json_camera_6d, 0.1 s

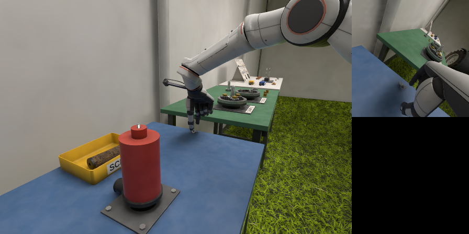R 91 30 918, 0 95 31, 43 -28 86, 38, tips 21 25 177, 21 107 178, 9 61 105, -14 57 94, -30 55 84. Camera 383, 0 -95 -31
{"arm": {"position": [0.091, 0.030, 0.918], "rotation": [-0.904, -0.137, 0.405, 0.427, -0.280, 0.860], "gripper": 0.038, "thumb": [0.021, 0.025, 0.177], "index": [0.021, 0.107, 0.178], "middle": [0.009, 0.061, 0.105], "ring": [-0.014, 0.057, 0.094], "little": [-0.030, 0.055, 0.084]}}

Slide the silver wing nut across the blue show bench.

{"arm": {"position": [0.090, 0.030, 0.918], "rotation": [-0.905, -0.137, 0.403, 0.426, -0.283, 0.859], "gripper": 0.038, "thumb": [0.021, 0.026, 0.177], "index": [0.021, 0.107, 0.178], "middle": [0.009, 0.061, 0.106], "ring": [-0.015, 0.057, 0.094], "little": [-0.030, 0.056, 0.084]}}
